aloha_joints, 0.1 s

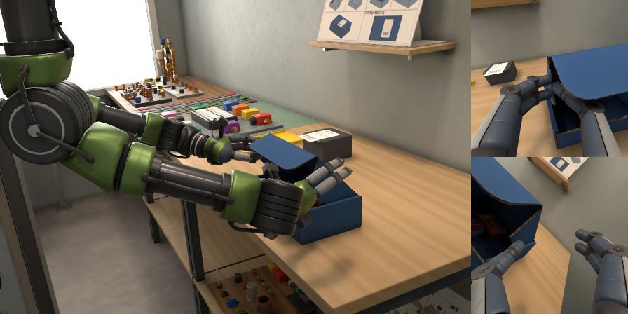R joints 14 -10 78 68 -67 -52, 514 -132 955, 86 50 0, 35 -60 72, 80, tips 0 -49 145, 12 48 146, -12 48 147. L joints 4 -20 84 93 -47 -24, 488 147 945, 98 -8 -18, -12 -97 -20, 0, tips 0 12 144, 12 -5 145, -12 -2 142. Torso joints 806. Base. Camera 129 -853 1301, 26 91 -33, 95 -30 -9
[0.066, -0.352, 1.467, 1.629, -0.823, -0.417, 0.00, 0.000, 0.012, 0.144, 0.012, -0.005, 0.145, -0.012, -0.002, 0.142, 0.246, -0.176, 1.354, 1.194, -1.166, -0.915, 0.63, 0.000, -0.049, 0.145, 0.012, 0.048, 0.146, -0.012, 0.048, 0.147, 0.806, 0.000, 0.000, 0.000]

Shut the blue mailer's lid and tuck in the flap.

[0.064, -0.350, 1.464, 1.624, -0.821, -0.421, 0.00, 0.000, -0.001, 0.139, 0.012, 0.020, 0.129, -0.012, -0.001, 0.141, 0.247, -0.056, 1.306, 0.994, -1.177, -1.210, 0.63, 0.000, -0.049, 0.145, 0.012, 0.049, 0.146, -0.012, 0.048, 0.146, 0.806, 0.000, 0.000, 0.000]
